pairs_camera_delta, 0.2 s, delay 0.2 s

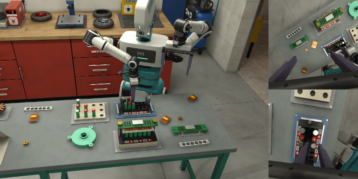R -13 46 1654, -4 81 58, -15 -58 80, 36. L 224 -105 1364, -4 81 58, -97 -17 17, 128. Base. Camera 1094, 4 -81 -58

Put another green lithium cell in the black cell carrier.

R: position x=-56 y=-24 z=-53 rotation rx=+0.1 ry=+0.0 rz=+0.0 | L: position x=+0 y=+0 z=+0 | base forward=+0 left=+0 turn_left=+0.0
